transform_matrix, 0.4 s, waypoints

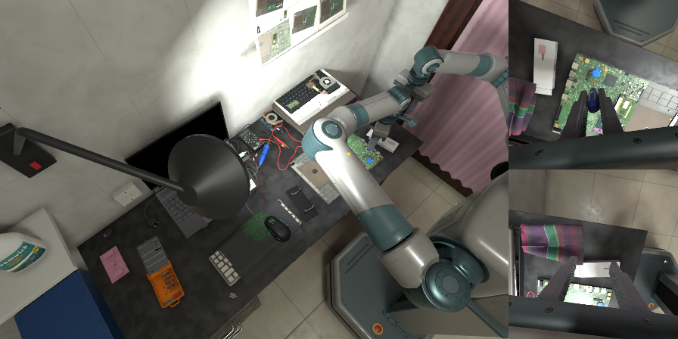R 497 -347 148, 0 0 -100, -100 1 0, 60. L 472 -161 114, 0 1 -100, -46 89 1, 19. Base. Camera 252 577 1131, 39 -27 -88, -65 -76 -5
right matrix: -0.011 -1.000 -0.001 0.497 -1.000 0.011 -0.001 -0.347 0.001 0.001 -1.000 0.148; gripper: 0.060
left matrix: -0.890 -0.456 -0.001 0.472 -0.456 0.890 0.006 -0.161 -0.002 0.006 -1.000 0.114; gripper: 0.019
base: 0.000 0.000 0.000

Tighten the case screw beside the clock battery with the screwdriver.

right matrix: -0.011 -1.000 -0.002 0.497 -1.000 0.011 -0.001 -0.347 0.001 0.002 -1.000 0.147
left matrix: -0.850 0.527 0.001 0.472 0.527 0.850 0.004 -0.158 0.001 0.004 -1.000 0.109; gripper: 0.000
